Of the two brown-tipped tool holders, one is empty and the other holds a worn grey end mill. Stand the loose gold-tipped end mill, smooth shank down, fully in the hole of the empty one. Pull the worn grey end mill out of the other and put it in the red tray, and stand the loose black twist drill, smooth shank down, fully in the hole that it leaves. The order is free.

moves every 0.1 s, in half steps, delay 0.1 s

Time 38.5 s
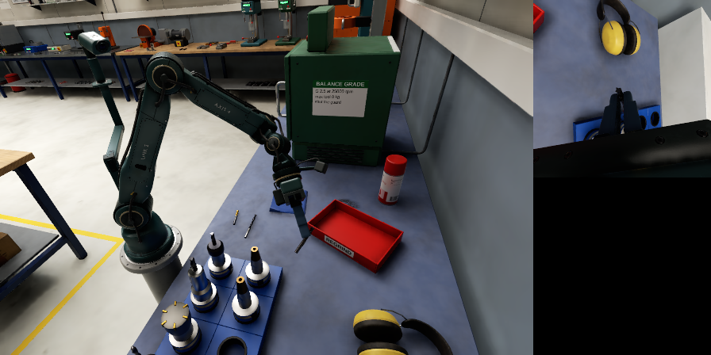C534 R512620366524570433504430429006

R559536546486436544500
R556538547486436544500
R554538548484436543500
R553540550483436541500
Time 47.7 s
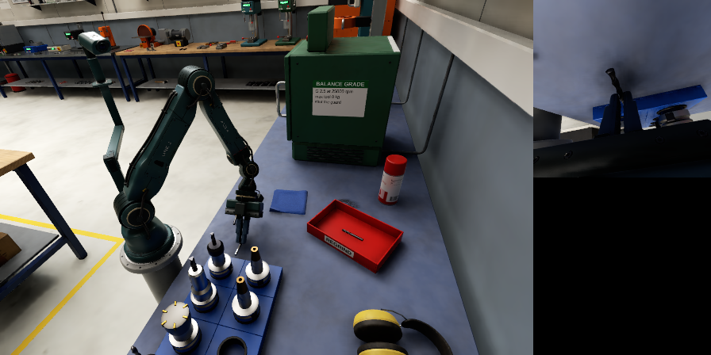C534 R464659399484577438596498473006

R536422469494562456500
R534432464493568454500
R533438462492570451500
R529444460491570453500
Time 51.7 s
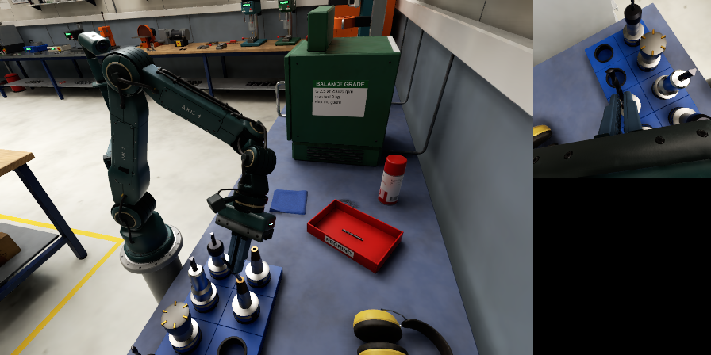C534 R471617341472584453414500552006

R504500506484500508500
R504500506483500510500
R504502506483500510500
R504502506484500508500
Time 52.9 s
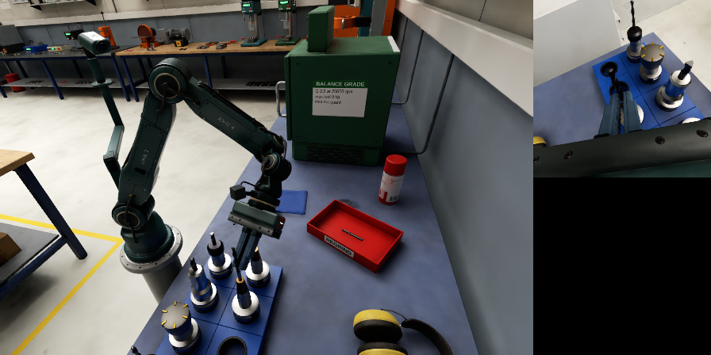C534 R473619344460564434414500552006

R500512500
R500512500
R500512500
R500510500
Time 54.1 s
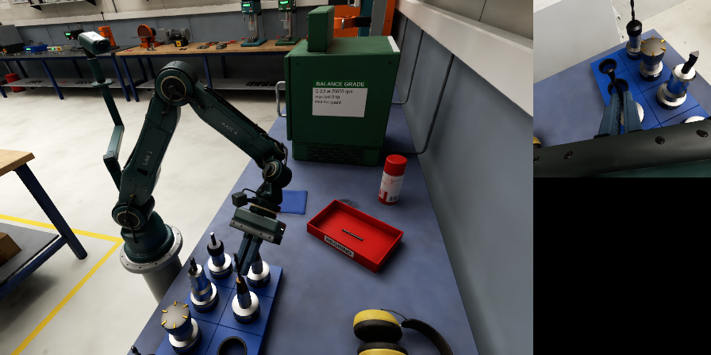C534 R473623344460564434414500552006

hold
hold
hold
R500500500500500500522
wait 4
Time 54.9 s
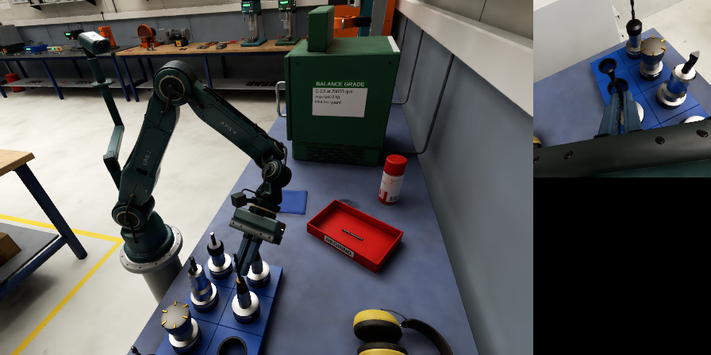C534 R473623344461565435414500552016

hold
R504490506
R511472520
R522462537504490506500
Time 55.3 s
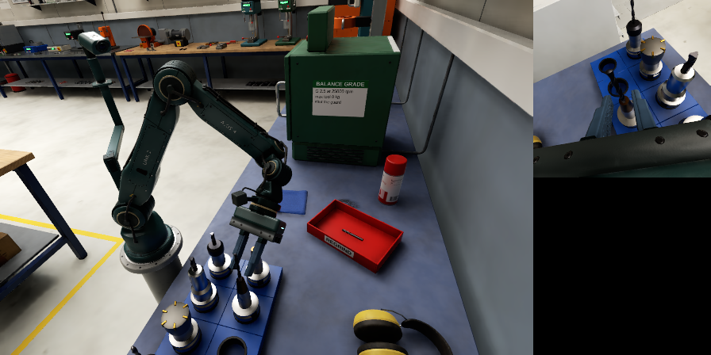C534 R473622345461565435414500552028

R534466555512474518500
R538482570520458530500
R537504578525446538500
R531520582528438542500
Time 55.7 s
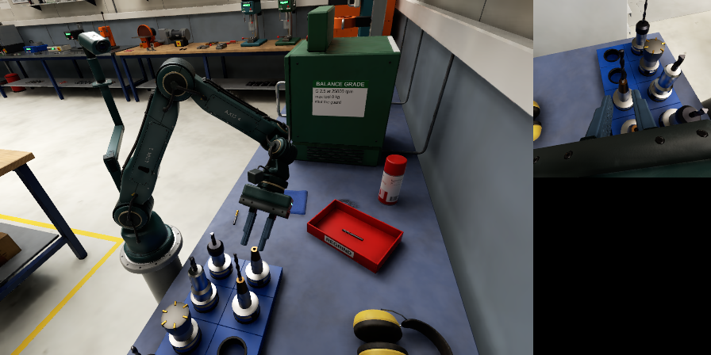C534 R480616358465566433407482531028

R526526580527436544500
R519530581525436545500
R515532580523438544500
R509534579522436546500
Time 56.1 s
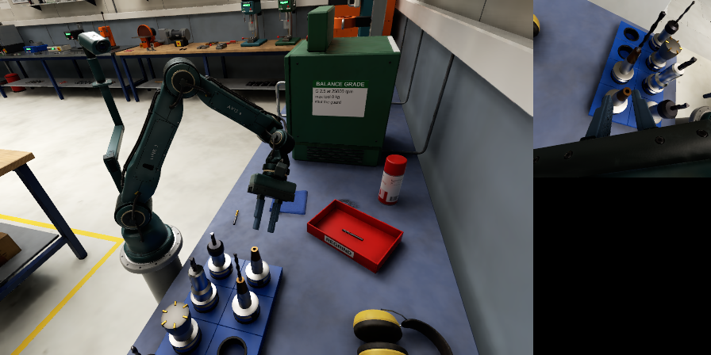C534 R485622375475569432415451482028

R502534579522436546500
R497534581520436547500
R493534579520436547500
R488536577517436548500
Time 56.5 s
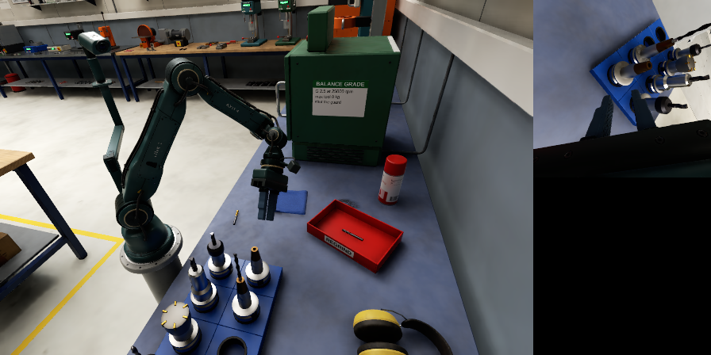C534 R486629391483572433453434441028

R480536574515436547500
R476536574514436549500
R472534573514436549500
R469536571513434548500
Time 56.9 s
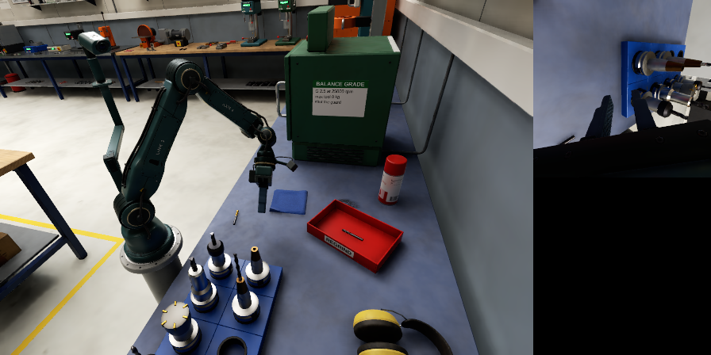C534 R482637407488574434510435425028

R464536567511436548500
R458536565510436549500
R455536562510436549500
R450538558507436551500
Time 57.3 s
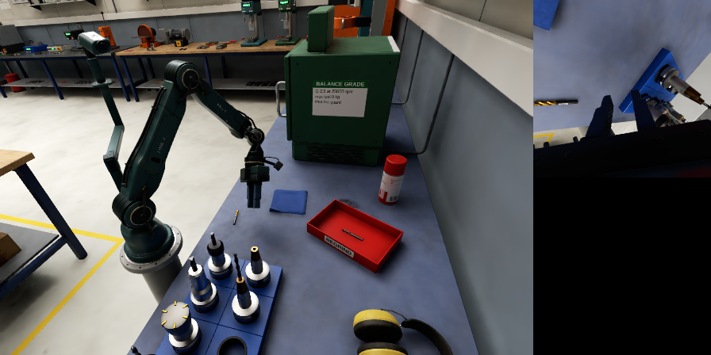C534 R474644421492576435564454438028

R448540554506436550500
R448542548506440548500
R450542538506446544500
R457542526503458534500
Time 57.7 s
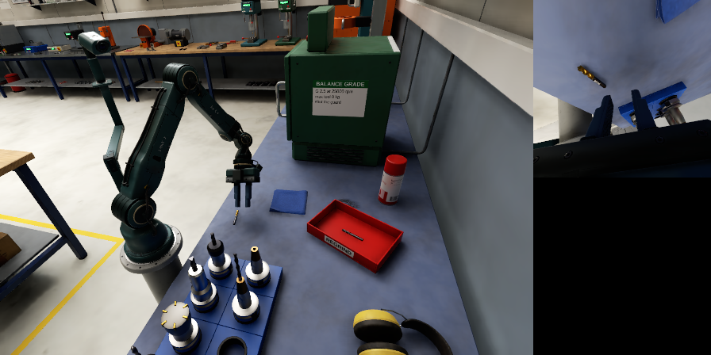C534 R463653432494576436595485474028

R470538516502472522500
R484528507502486512500
R493514501
hold
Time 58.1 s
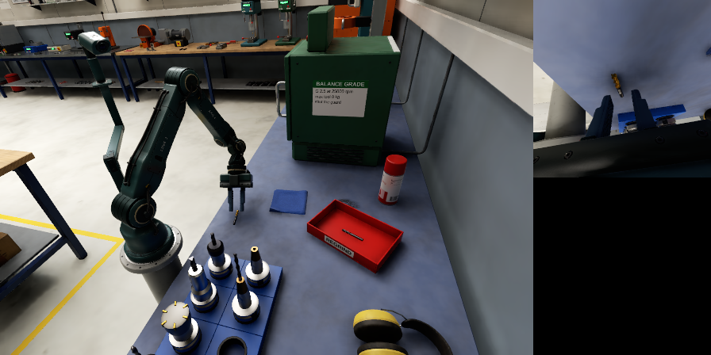C534 R457659435495576436600500492028

hold
R498514499500502500494
R496528500499504502488
R497524501
R499512502
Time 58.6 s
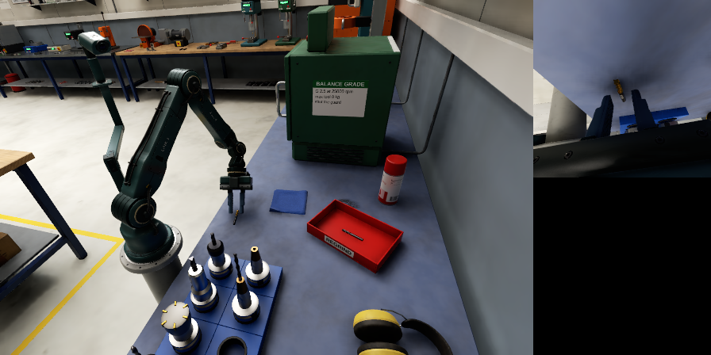C534 R457662435494576436600500491028

hold
R500502500501500498484
hold
hold
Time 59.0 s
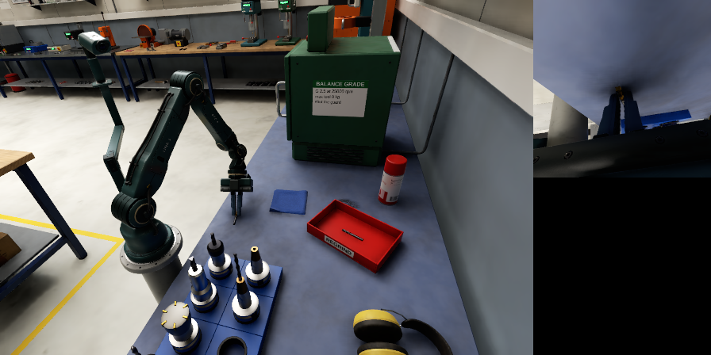C534 R457664435494576436600500490006

hold
R500496500
R503476499501502498500
R509454495500510494500
R527438483500530478500
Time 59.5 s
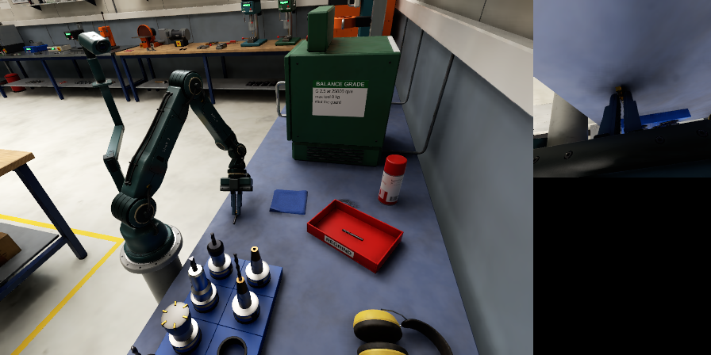C534 R457662435494577436599499490006

R542434472498552462500
R548436461497564454500
R547444459498568452500
R547450454496568451500
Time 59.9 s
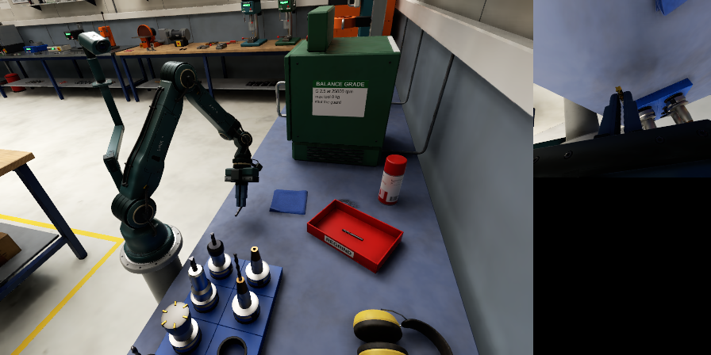C534 R464649430491578438588477459006

R544454451496570453500
R538458449496570453500
R535458445494570452500
R532460444493570454500
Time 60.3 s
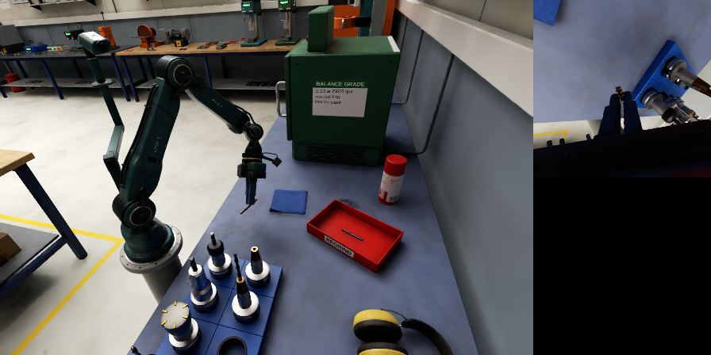C534 R473639420488580442545452425006

R530462443492570456500
R527462440492570456500
R523460438490572455500
R519462437490572455500
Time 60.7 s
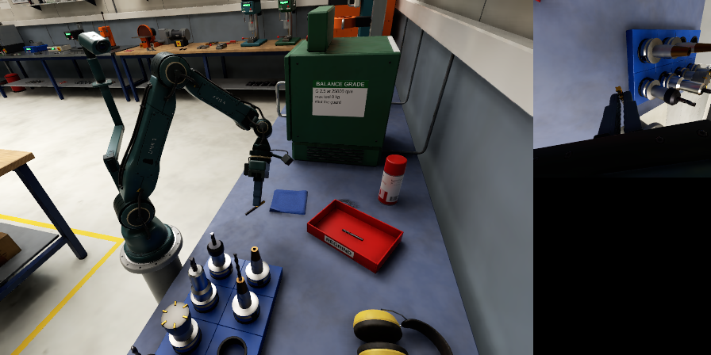C534 R479631408485582444485442420006

R515464437490570457500
R509464435489570459500
R506464433487572458500
R502466432487574458500
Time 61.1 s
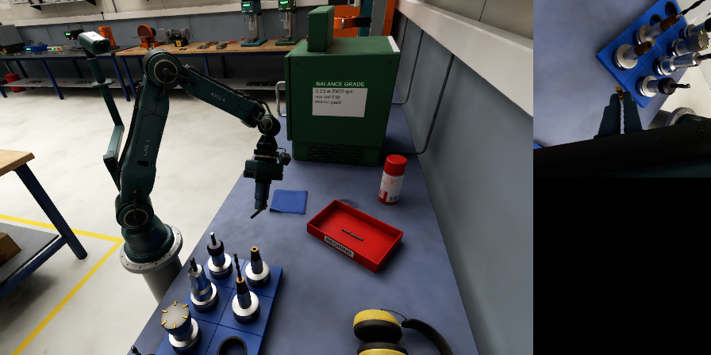C534 R483623394483583447432451446006

R498468430487574458500
R494472430486572460500
R490474429484572461500
R487482432485566463500
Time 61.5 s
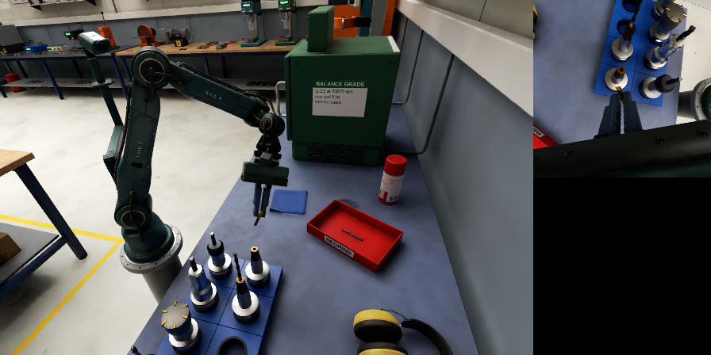C534 R482616380480584449404474496006

R486490440487558469500
R486502455492542477500
R487512469495526487500
R492512484497512492500
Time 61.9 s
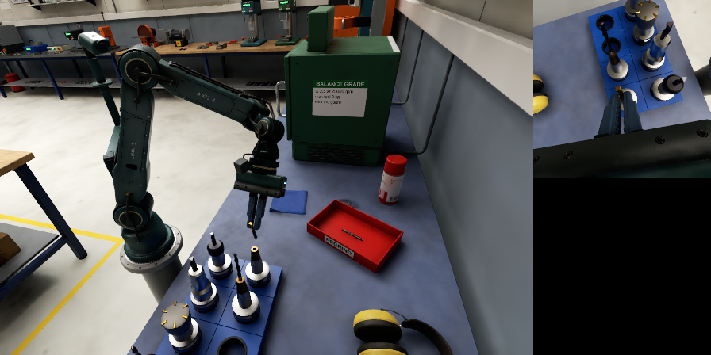C534 R479614367477584451407497537006

hold
hold
hold
R502502501
R502506501
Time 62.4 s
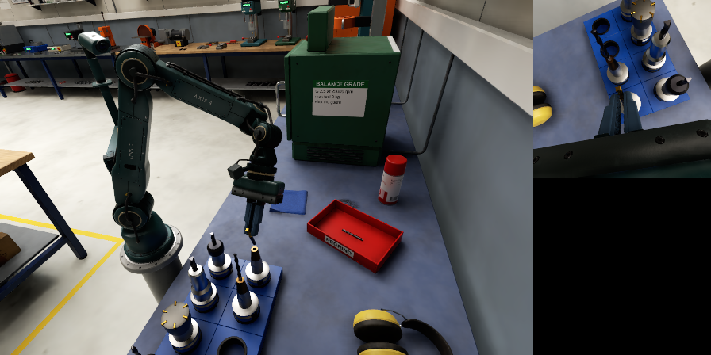C534 R478616365477584451409501542006

R500510500
R500512500
R500512500
R500512500
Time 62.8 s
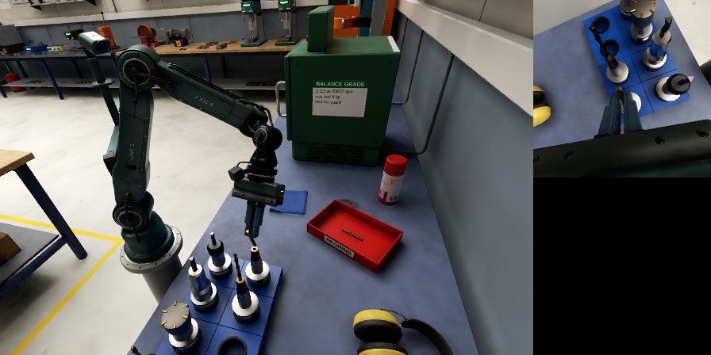C534 R478618365477584451409500542006

R499508497
R499506497
R497504497
hold
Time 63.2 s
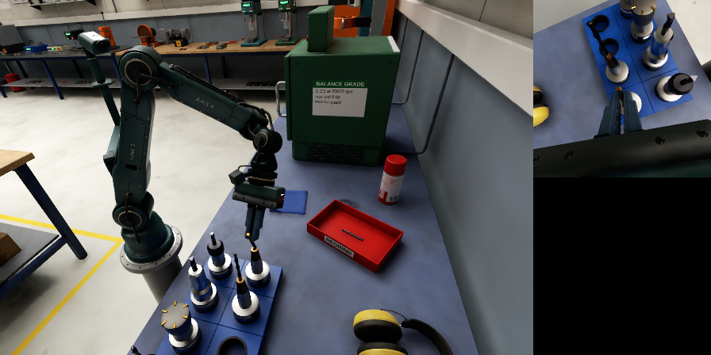C534 R478619365477584451409500542006

R499502497
R501502498497500501500
R502500501491500505500
R503500503484500508500
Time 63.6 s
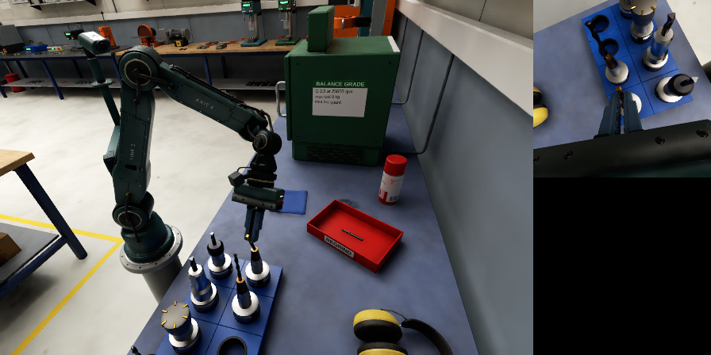C534 R478620364477584450409500542006

R502500505481500509500
R501502507482500508500
R503502508484500508500
R503502508484500508500
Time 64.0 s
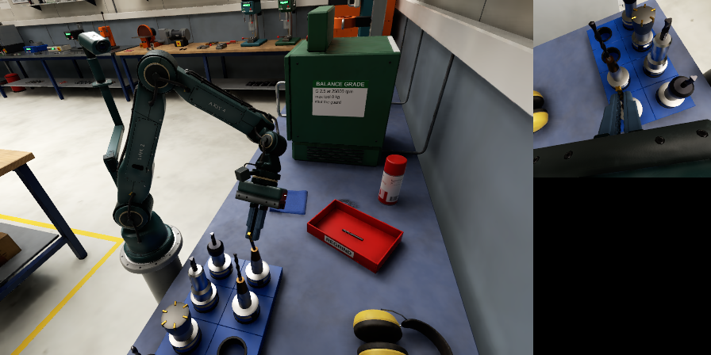C534 R478620365472576441409500542006

R504504506484500507500
R502504505487500505500
R502506505489500506500
R500508504
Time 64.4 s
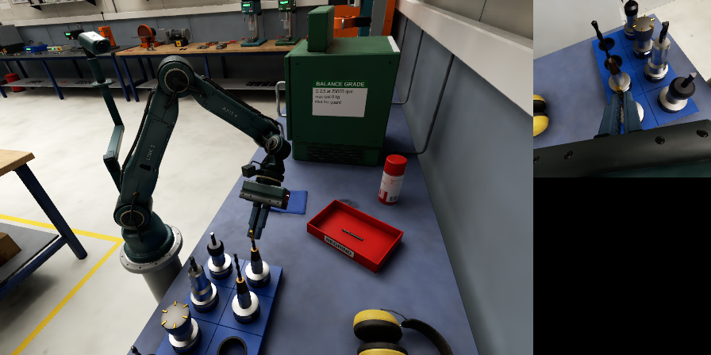C534 R479621367469567433409500542006

R501510503497500501500
R500512500
R500512500
R500512500
